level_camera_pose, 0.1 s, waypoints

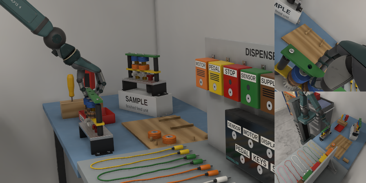R -187 309 1546, -2 100 6, 95 0 31, 23, tips 15 28 124, 21 66 125, 4 67 125. Base. Camera 1320, -1 20 98, 100 6 0
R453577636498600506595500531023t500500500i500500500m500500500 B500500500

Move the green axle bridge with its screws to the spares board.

R454573637498600506595500531008t501511497i500492498m500497499
